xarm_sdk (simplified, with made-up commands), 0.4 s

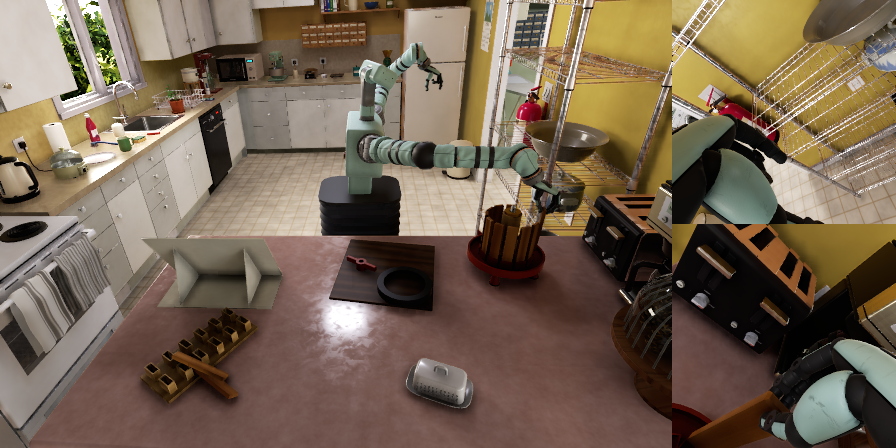R 580 -571 246, 1 0 -100, 96 -26 1, 6, tips 13 31 104, 19 49 105, 6 49 104. L 360 353 456, 0 1 -100, -96 -29 0, 39, tips 13 -4 105, 13 -75 105, 5 -36 62. Base. Camera 0 -1739 879, -7 86 -50, 100 5 -5
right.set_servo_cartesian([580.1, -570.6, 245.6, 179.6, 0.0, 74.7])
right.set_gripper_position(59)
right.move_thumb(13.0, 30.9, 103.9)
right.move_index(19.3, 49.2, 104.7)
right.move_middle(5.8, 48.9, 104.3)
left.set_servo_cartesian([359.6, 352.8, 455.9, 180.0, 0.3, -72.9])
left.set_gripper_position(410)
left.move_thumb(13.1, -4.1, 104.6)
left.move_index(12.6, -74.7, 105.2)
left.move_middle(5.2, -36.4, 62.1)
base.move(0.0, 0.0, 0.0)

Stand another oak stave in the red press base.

right.set_servo_cartesian([567.7, -570.2, 231.3, 178.2, -0.2, 76.0])
right.set_gripper_position(0)
right.move_thumb(15.1, 45.7, 97.7)
right.move_index(18.1, 41.0, 101.8)
right.move_middle(5.1, 41.7, 100.9)
left.set_servo_cartesian([358.2, 352.4, 456.4, 180.0, 0.3, -72.9])
left.move_thumb(13.1, -4.2, 104.6)
left.move_index(12.7, -75.1, 105.2)
left.move_middle(5.2, -36.6, 61.9)
base.move(0.1, 0.0, 0.0)
